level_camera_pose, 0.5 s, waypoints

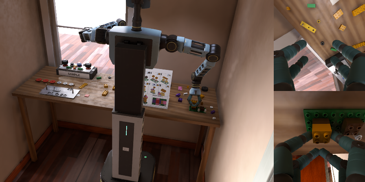R 488 1055 1626, -2 93 -36, 99 -4 -17, 27, tips 18 -18 130, 19 26 131, -19 6 127, -19 -7 127. L -103 781 2028, 0 100 0, -75 0 -66, 47, tips 19 31 131, 19 -32 131, -19 -31 131, -19 31 131. Base. Camera 1904, 2 50 86, 100 -5 0
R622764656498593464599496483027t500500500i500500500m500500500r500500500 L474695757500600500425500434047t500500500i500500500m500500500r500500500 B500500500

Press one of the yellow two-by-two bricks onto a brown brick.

R622759657497593464599497484049t500487500i500507499m500523504r500477503 L475695757500600500425500434047t500499500i500499500
